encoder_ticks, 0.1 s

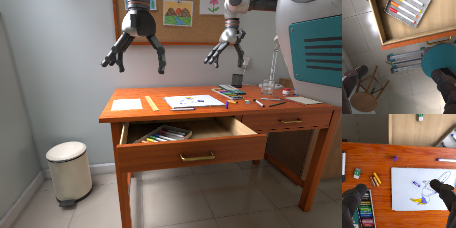R joints 93 8 -85 74 92 -96 -31, 665 -25 961, 0 0 -100, -13 99 0, 101, tips 0 -61 145, 23 102 129, 0 57 147, -23 102 129. L joints 129 72 -124 116 -80 88 -66, 422 369 969, 2 2 -100, -30 -96 -3, 101, tips 0 62 145, 23 -100 132, 0 -57 147, -23 -100 132. Torso joints 616. Base. Camera -137 375 1013, 93 -16 -32, -17 -99 0
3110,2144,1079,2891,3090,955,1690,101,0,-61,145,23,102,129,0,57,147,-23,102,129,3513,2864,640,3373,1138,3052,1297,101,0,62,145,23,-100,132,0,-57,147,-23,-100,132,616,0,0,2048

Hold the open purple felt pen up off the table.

3100,2154,1077,2908,3083,961,1634,85,0,-55,145,23,103,129,0,45,147,-23,103,129,3458,2772,658,3330,1138,2988,1204,85,0,56,145,23,-103,129,0,-45,147,-23,-103,129,616,0,0,2048
